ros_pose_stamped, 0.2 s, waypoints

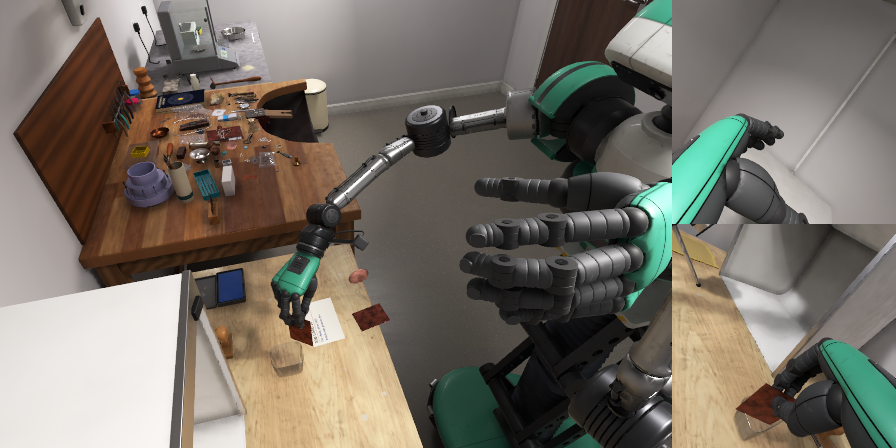R 636 -68 134, 15 28 -95, 67 68 31, 0, tips 15 42 122, 23 52 125, 6 53 124, -10 43 56, -22 42 51. L 499 266 660, 86 -50 -11, -50 -81 -31, 96, tips 15 12 123, 21 -106 124, 4 -106 125, -13 -107 122, -28 -104 102. Camera 645 467 854, -13 -74 -66, -97 22 -5
right_pose: {position: {x: 0.6360, y: -0.0681, z: 0.1339}, orientation: {x: 0.368, y: 0.916, z: 0.159, w: 0.018}}
right_gripper: {position: 0.0000}
right_thumb: {thumb_x: 0.0147, thumb_y: 0.0416, thumb_z: 0.1221}
right_index: {index_x: 0.0234, index_y: 0.0516, index_z: 0.1247}
right_middle: {middle_x: 0.0055, middle_y: 0.0535, middle_z: 0.1244}
right_ring: {ring_x: -0.0097, ring_y: 0.0425, ring_z: 0.0563}
right_little: {little_x: -0.0221, little_y: 0.0422, little_z: 0.0511}
left_pose: {position: {x: 0.4988, y: 0.2659, z: 0.6595}, orientation: {x: 0.679, y: -0.304, z: 0.665, w: 0.069}}
left_gripper: {position: 0.0960}
left_thumb: {thumb_x: 0.0150, thumb_y: 0.0120, thumb_z: 0.1231}
left_index: {index_x: 0.0211, index_y: -0.1057, index_z: 0.1242}
left_middle: {middle_x: 0.0040, middle_y: -0.1062, middle_z: 0.1253}
left_ring: {ring_x: -0.0126, ring_y: -0.1069, ring_z: 0.1215}
left_little: {little_x: -0.0281, little_y: -0.1044, little_z: 0.1022}

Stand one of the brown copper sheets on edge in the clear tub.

right_pose: {position: {x: 0.6621, y: -0.0685, z: 0.1305}, orientation: {x: 0.357, y: 0.921, z: 0.152, w: 0.006}}
right_thumb: {thumb_x: 0.0169, thumb_y: 0.0537, thumb_z: 0.1174}
right_index: {index_x: 0.0212, index_y: 0.0432, index_z: 0.1212}
right_middle: {middle_x: 0.0059, middle_y: 0.0476, middle_z: 0.1216}
right_ring: {ring_x: -0.0098, ring_y: 0.0426, ring_z: 0.0561}
right_little: {little_x: -0.0218, little_y: 0.0422, little_z: 0.0510}
left_pose: {position: {x: 0.4990, y: 0.2662, z: 0.6595}, orientation: {x: 0.679, y: -0.304, z: 0.665, w: 0.069}}
